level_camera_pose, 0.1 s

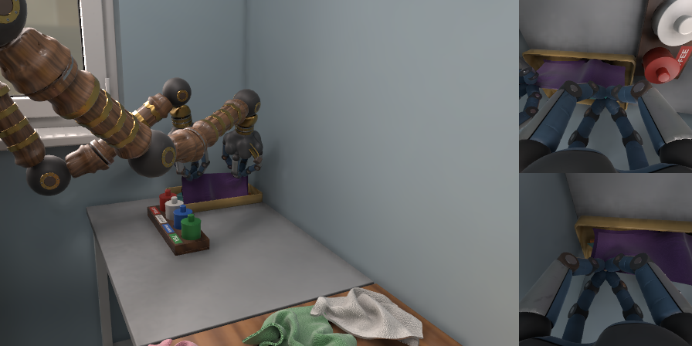R -51 447 1457, -7 89 45, -95 -20 25, 8, tips 0 -15 176, 13 -1 174, -1 12 174, -11 1 174. L -205 436 1374, 10 96 27, -30 29 -91, 6, tips 0 14 176, 12 2 174, -1 -12 175, -11 -1 174. Base. Camera 1341, 1 30 96, 100 -3 0
R487612614493589545405480525008t500500500i500500500m500500500r500500500 L449609594510596527470529409006t500500500i500500500m500500500r500500500 B500500500

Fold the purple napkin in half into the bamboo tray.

R488612613494590544405481526000t500504498i494501497m501495497r504500498 L450610592510596526471527408000t500497498i495498497m502506497r506501497
